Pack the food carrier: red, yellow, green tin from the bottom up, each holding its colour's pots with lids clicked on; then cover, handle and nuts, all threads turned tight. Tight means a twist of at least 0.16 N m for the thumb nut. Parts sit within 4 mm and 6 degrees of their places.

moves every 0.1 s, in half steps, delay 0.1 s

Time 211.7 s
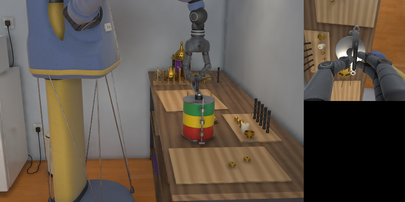C517 R550597663499600500400499493007t500487677i515516678m485516678e468483600

R515508514
R504512507
R499512503499500498500
R496514501
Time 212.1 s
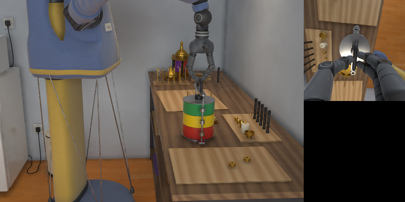C517 R554600666499600500400499493007t500487677i515516678m485516678e473483602

R497514503
R499514503
R499512503e502506499
R499506503
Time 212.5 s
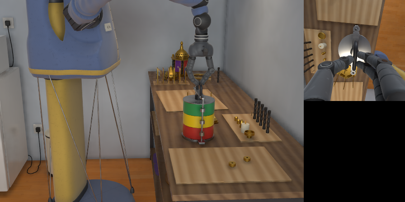C517 R554603665499600500400499493007t500487677i515516678m485516678e474485602

hold
hold
Rt500507497i500494498m500494497
Rt500502499i500498499m500498499
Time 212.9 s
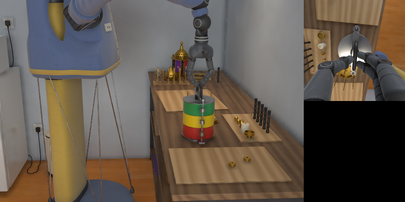C517 R554604665499600500400499493007t500487677i515516678m485516678e474485602

Rt500499500i500501500m500501500
Rt500498500i500502500m500502500
Rt500497500i500504500m500503500
Rt500496500i500505500m500504500
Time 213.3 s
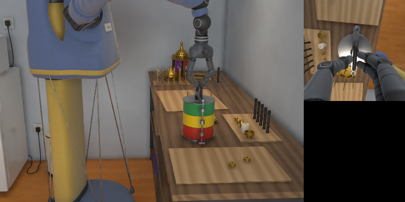C517 R554604665499600500400499493011t500484677i515518678m485517678e474485602

Rt500487500i500512500m500511500
R499498503i500508500m500509500
Ri500505500m500506500
hold
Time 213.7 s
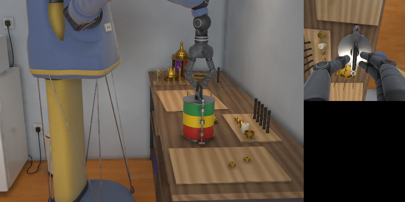C517 R554604665499600500400499493030t500474677i515527678m485526678e474485602

R497492503
R499472503
R499450496500498500500
R500446466500488500500
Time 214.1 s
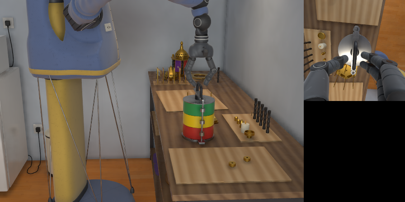C517 R554602665499600500400499493034t500471677i515527678m485527678e473484602

R504462434500478500500t500498500i500502500m500502500e459496481
R508500412500472500500e464512480
R515536407500468500500e479528479
R526556408498466501500e497538484
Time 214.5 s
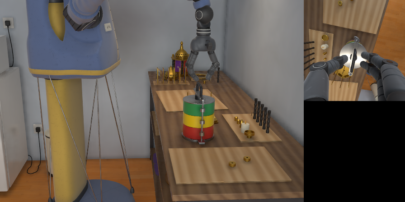C517 R555595653500600500402500480036t500470677i515529678m485528678e466483599

R535558411498466501500e508532491
R543558417497468499500e518528498
R549556422497468499500e526524502
R554556424497468499500e535530506
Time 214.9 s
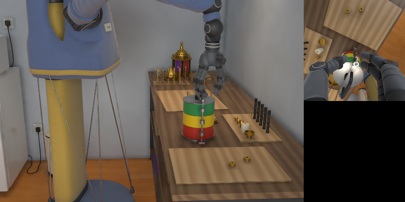C517 R564610632498600501411499454038t500469677i515529678m485529678e468490598

R558556425497466497500e539550503
R561558427497466497500e545558505
R563558426497468499500e548566506
R564556430499468498500
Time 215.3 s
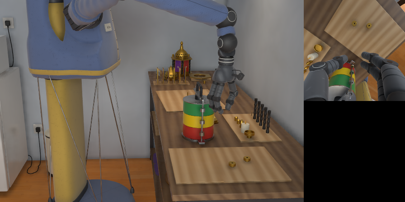C517 R574621617498600500423499436038t500469677i515529678m485529678e475497598

R562558430499468498500e556558518
R561560433497468497500e559564521
R554566439497472497500
R541568456497480497500e548566521
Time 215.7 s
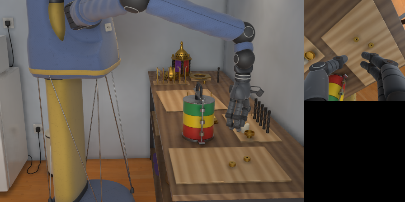C517 R589636600498600500442499418038t500469677i515529678m485529678e489511603

R525566473497486497500e536566514
R512552490
R504532501
R499514504499500498500
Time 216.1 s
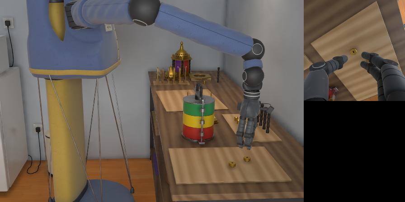C517 R594648594499600500450499414038t500469677i515529678m485529678e493519605

hold
hold
hold
hold
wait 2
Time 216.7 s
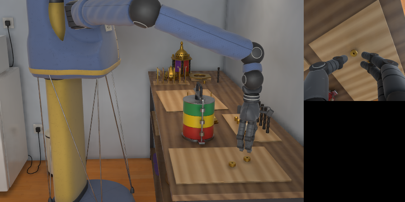C517 R594650594499600500450499414038t500469677i515529678m485529678e493520605

R500514506
R501532510
R500544508
R499540504
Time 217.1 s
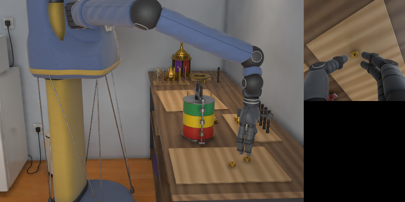C517 R595656595499600500450499414038t500469677i515529678m485529678e495524606

R499532504
R497522503
R499514503
R499510503
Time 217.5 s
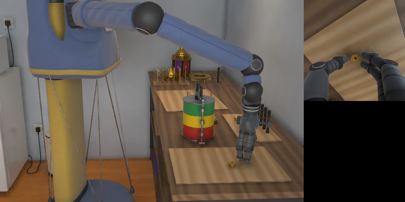C517 R595662595499600500450499414038t500469677i515529678m485529678e496527606

hold
hold
R496500501t500499500
hold
hold
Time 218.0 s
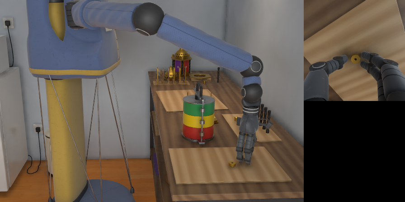C517 R595663595500600500450500414037t500470677i515529678m485529678e496528606

R499498503
R499496503t500504500i500496500m500496500
Rt500505500i500495500m500495500
Ri500495500
Rt500505500i500495500m500495500
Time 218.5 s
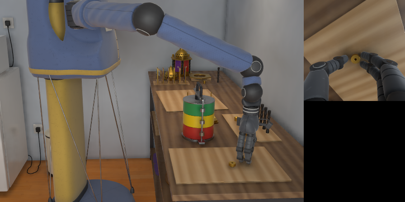C517 R595663595499600500450500414032t500472677i515527678m485526678e496528606

R496496501t500505500i500495500m500495500
Rt500505500i500495500m500495500
Rt500505500i500495500m500495500
Rt500505500i500495500m500495500
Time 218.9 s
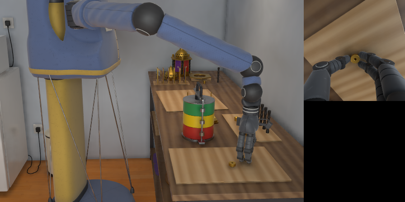C517 R595663595499600500450499414020t500478677i515521678m485520678e496527606

Rt500499500i500500499m500495500
Rt500499500m500495500
Rt500504499i500496499m500499499
Rt500508498i500494499m500498499
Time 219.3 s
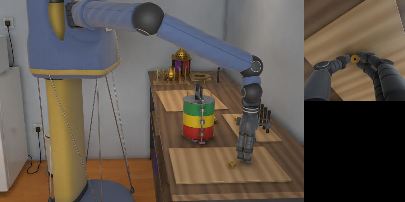C517 R595663595499600500450499414018t500478677i515520678m485516679e496527606

R499494503t500507498i500495500m500499499
R499484503i500496499m500498499
R495470506m500497499
R484450517i500495498
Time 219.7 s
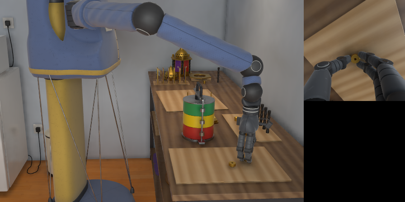C517 R595662595499600500450499414016t500480677i515520679m485517678e496527606

R470434532
R454422548500498500500
R447420558t500506498i500494498m500496498
R442418564501498502500
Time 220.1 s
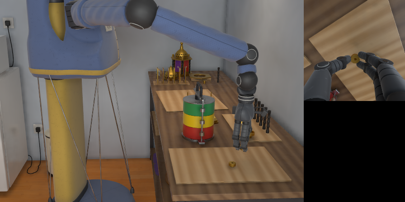C517 R589650601500600499450499413016t500480677i515519678m485517678e488520601

R442418564501498502500e456464480
R444420563501498502500e459464483
R442418564503498501500e460466485
R442420564503496503500
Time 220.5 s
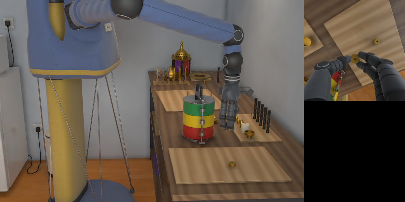C517 R576631615501600499452499412016t500480677i515519678m485517678e473509595

R442420564
R442418564501498502500
R442418564501498502500
R442418564e471472494
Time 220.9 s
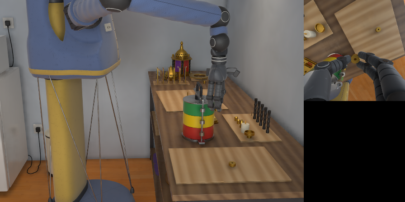C517 R566617626501600499453499412016t500480677i515519678m485517678e467505593

R444422563501498504500e477466499
R451440557e482458503
R460462546501498502500e486452509
R476488531e494464508
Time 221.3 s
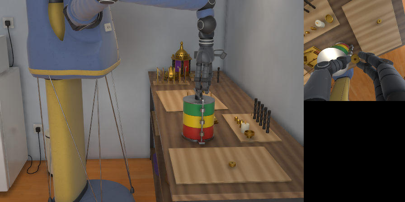C517 R554602640500600499455499411016t500480677i515519678m485517678e459494593

R490510514e502482506
R497514505e505498503
Re500502500
hold
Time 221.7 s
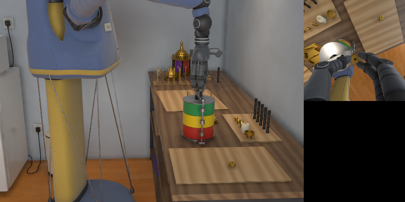C517 R552603642500600499455499411016t500480677i515519678m485517678e460492594

hold
hold
hold
R499496503
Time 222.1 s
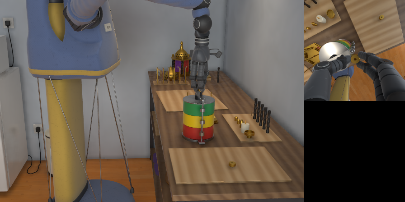C517 R552603642500600499455499411016t500480677i515519678m485517678e460492594

Ri500493497m500497499
hold
hold
R507508508
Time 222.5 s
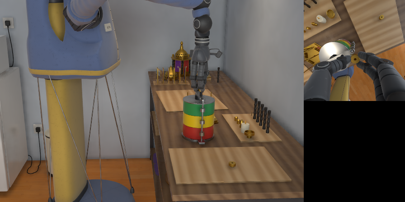C517 R552603642500600499455499411016t500480677i515519678m485517678e460492594

R517520514
R517522514
R511516507
R501512504
